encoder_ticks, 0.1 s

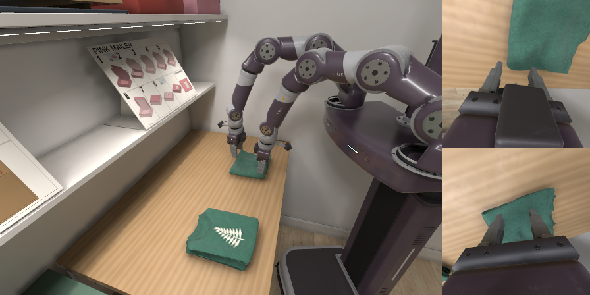R joints 13 55 25 81 -22 23 -143, 452 -317 846, -6 -14 -99, -48 -87 15, 54. L joints -51 62 20 74 17 15 14, 349 -199 835, 4 -18 -98, -37 -92 15, 58. Torso joints 802. Base. Camera 521 579 1410, 1 -86 -52, -100 1 -4
2200,2669,2334,2965,1792,2310,416,54,1463,2750,2280,2888,2242,2220,2207,58,802,0,0,2048

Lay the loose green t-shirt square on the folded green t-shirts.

2180,2676,2333,2958,1796,2311,420,54,1463,2750,2280,2888,2243,2220,2207,58,802,0,0,2048
